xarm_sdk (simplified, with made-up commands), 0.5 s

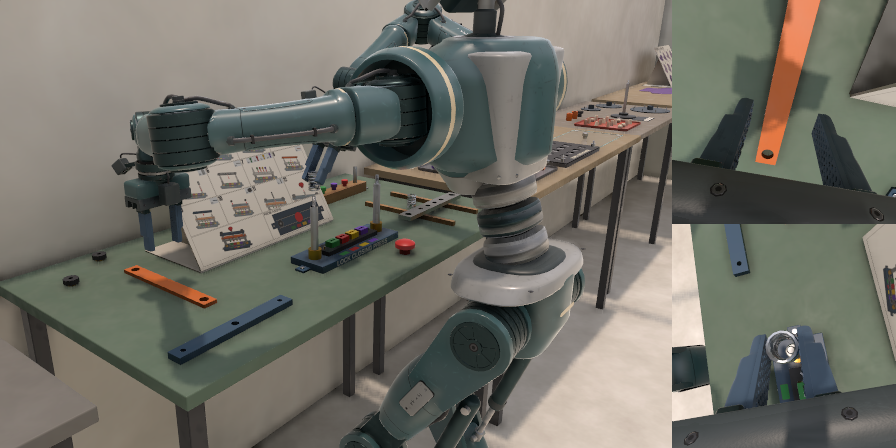R 319 109 190, -1 57 -82, 100 1 0, 23. L 467 370 98, -1 0 -100, 0 -100 0, 50. Base. Camera -470 994 502, 60 -73 -33, -77 -64 0
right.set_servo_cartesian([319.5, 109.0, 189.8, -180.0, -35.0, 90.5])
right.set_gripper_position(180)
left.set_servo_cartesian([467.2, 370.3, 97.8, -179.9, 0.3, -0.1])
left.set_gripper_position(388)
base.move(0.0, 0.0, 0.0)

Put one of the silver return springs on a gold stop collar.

right.set_servo_cartesian([320.8, 109.0, 161.5, -180.3, -35.4, 90.2])
right.set_gripper_position(0)
left.set_servo_cartesian([467.2, 369.9, 98.0, -179.9, 0.3, -0.1])
base.move(-0.2, 0.1, 0.0)
